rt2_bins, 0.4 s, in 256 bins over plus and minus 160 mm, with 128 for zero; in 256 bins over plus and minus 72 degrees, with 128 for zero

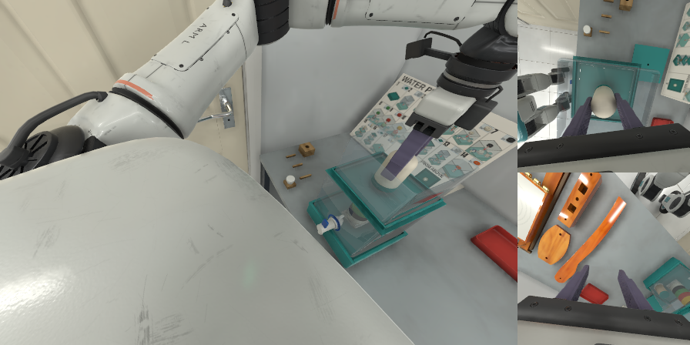R 468 -298 258, 20 6 -98, -28 96 0, 67. L 508 111 281, 0 0 -100, 100 3 0, 51. Base. Head 54 49. Camera 115 63 568, 38 53 -75, 81 -58 0

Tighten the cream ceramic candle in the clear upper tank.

0 128 128 128 128 128 128 121 128 127 128 128 128 42 164 128 128 128 128 128
